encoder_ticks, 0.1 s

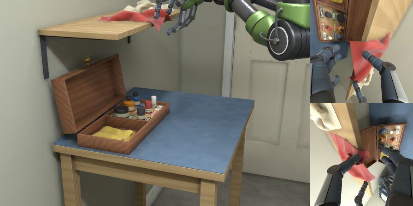R joints -14 -25 136 -33 -27 -139, 494 -152 393, 74 12 -66, -68 14 -72, 50, tips 0 -11 145, 12 57 147, -12 57 147. L joints -48 -9 123 -69 -55 -112, 498 -19 393, 74 -9 -66, 67 14 73, 51, tips 0 11 145, 12 -58 147, -12 -57 147. Torso joints 839. Base. Camera 92 1270 559, 30 -90 -33, -95 -31 0
1883,1759,3595,1675,1742,468,50,0,-11,145,12,57,147,-12,57,147,1498,1946,3448,1266,1425,770,51,0,11,145,12,-58,147,-12,-57,147,839,0,0,2048

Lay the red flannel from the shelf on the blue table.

1885,1767,3591,1682,1740,460,51,0,-11,145,12,57,146,-12,58,147,1504,1952,3443,1271,1429,766,51,0,11,146,12,-58,147,-12,-57,146,839,0,0,2048
